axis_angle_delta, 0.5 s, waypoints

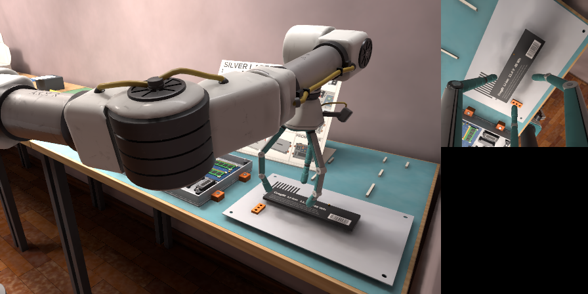R 469 -610 68, 0 1 -100, -100 5 0, 91, tips 0 -52 200, 45 26 199, -45 26 199. Base. Camera -113 -816 418, 76 52 -39, 56 -83 -1

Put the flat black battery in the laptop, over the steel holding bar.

position: 0.2 -3.2 -1.8; rotation: -0.98 0.17 -0.04 0.6; gripper: 9.1; thumb: 0.0 0.0 0.0; index: 0.0 0.0 0.0; middle: 0.0 0.0 0.0
base: 0.0 0.0 0.0
